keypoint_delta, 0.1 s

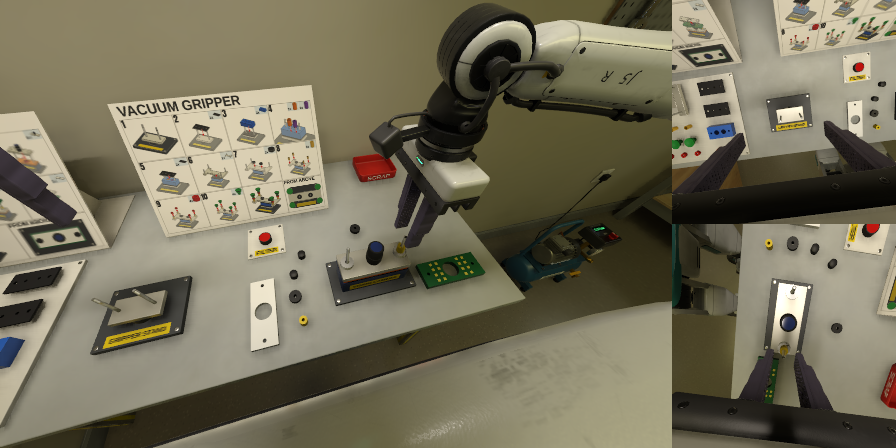R 127 318 242, 0 100 0, -24 0 97, 34. L -401 202 164, 0 100 0, 97 0 24, 128. Base. Head -14 51. Camera 1286, 0 78 63, 100 0 0

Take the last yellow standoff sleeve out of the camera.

R501535500500501501500501501 L500500500 B500500500 E500499
